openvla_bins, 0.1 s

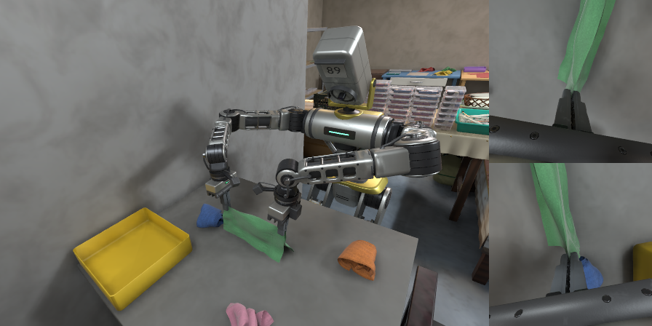R -64 156 859, 13 89 43, -60 41 -68, 2. L 116 205 729, 0 86 52, 61 -41 68, 2. Base. Camera 637, -8 -89 -45

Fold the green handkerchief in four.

127 123 123 127 129 127 12 127 122 124 130 128 130 12 128 128 128
